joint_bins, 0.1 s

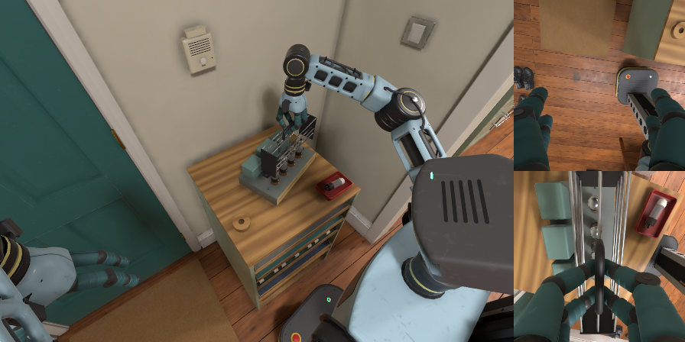R joints 119 29 -96 63 110 -108 -155, 544 -197 1077, 0 1 -100, -98 -18 0, 0, tips 18 -4 131, 19 5 131, -19 4 131, -19 -5 130. L joints -1 143 13 66 140 -115 86, 370 433 1227, 0 0 -100, 0 -100 0, 112, tips 19 66 131, 19 -66 131, -19 -66 131, -19 66 131. Torso joints 589. Base. Camera 142 282 1592, 50 -40 -77, -66 -75 -4

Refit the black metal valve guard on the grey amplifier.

123 132 128 135 125 133 129 0 128 128 128 128 128 128 128 128 128 128 128 128 128 128 128 128 128 128 128 255 128 128 128 128 128 128 128 128 128 128 128 128 128 128 128 128
